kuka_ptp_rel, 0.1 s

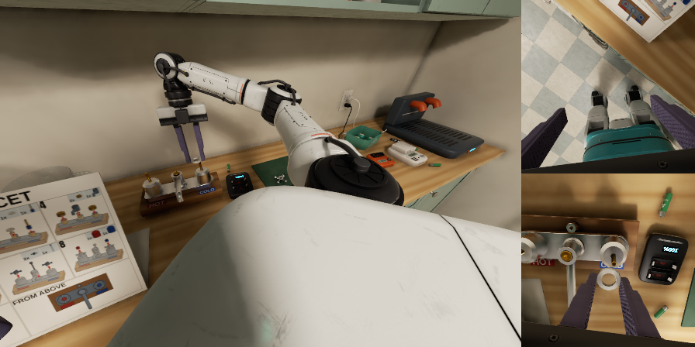R joints 92 67 -76 74 -85 109 65, 456 -468 169, -10 13 -99, -82 -57 1, 35. L joints 126 19 -82 103 -51 100 -90, 304 29 324, 0 0 -100, 0 -100 0, 128. Torso joints 395. Base. Head -71 39. Camera 97 -81 495, 25 -73 -63, -95 -32 0

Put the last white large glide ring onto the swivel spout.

R: PTP_REL {A1 0.84, A2 -4.19, A3 -0.20, A4 -4.80, A5 -1.00, A6 0.26, A7 -0.66}
R: GRIP(24.6)
L: PTP_REL {A1 0.34, A2 -0.27, A3 0.66, A4 -1.08, A5 0.41, A6 1.02, A7 -0.18}
SET_torso({t1 -7.1})
